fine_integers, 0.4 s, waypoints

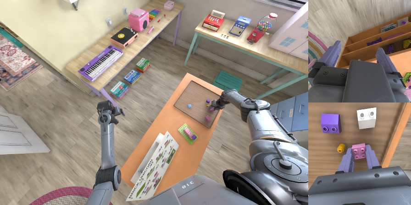R 316 -671 805, 0 0 -100, -68 -73 0, 32. L 529 155 959, 0 0 -100, 0 -100 0, 94. Base. Camera 215 -23 1730, 37 -16 -92, -39 -92 0
31595,-67114,80500,29210,-11553,33,3222,52896,15460,95945,-31415,0,2,9400,0,0,0

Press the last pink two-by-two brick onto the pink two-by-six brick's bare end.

31488,-66852,81100,29131,-11803,-6,0,52917,15484,95869,-31416,0,1,9400,-4,-4,2
